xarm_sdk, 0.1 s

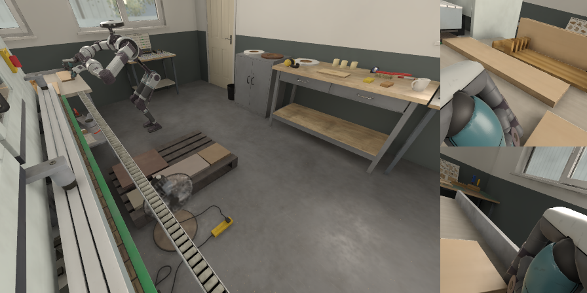R 721 -429 921, 50 -10 -86, 69 -55 47, 0, tips 29 54 100, 26 59 153, 9 54 93. L 699 57 933, 60 -37 -71, -60 -79 -10, 0, tips 30 -55 100, 26 -60 153, 9 -55 93. Base. Camera 735 2661 1518, -49 -62 -61, -78 63 -2
right.set_servo_cartesian([721.0, -428.7, 921.4, 151.5, -12.0, 57.6])
right.set_gripper_position(0)
right.move_thumb(29.4, 53.6, 100.1)
right.move_index(26.2, 59.0, 153.4)
right.move_middle(8.8, 54.4, 93.0)
left.set_servo_cartesian([698.6, 56.6, 933.0, -172.0, -44.5, -43.0])
left.set_gripper_position(0)
left.move_thumb(29.8, -55.0, 99.6)
left.move_index(25.8, -59.5, 153.5)
left.move_middle(8.9, -54.6, 93.4)
base.move(0.0, 0.0, 0.0)

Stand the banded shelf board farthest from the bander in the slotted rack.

right.set_servo_cartesian([721.2, -427.6, 916.3, 151.8, -12.2, 57.3])
right.move_thumb(29.7, 53.8, 100.4)
right.move_index(26.0, 60.0, 153.4)
left.set_servo_cartesian([698.9, 55.6, 914.5, -172.1, -44.7, -42.9])
left.move_thumb(30.1, -54.3, 99.7)
left.move_index(26.0, -59.1, 153.2)
base.move(-0.1, 0.0, 0.0)
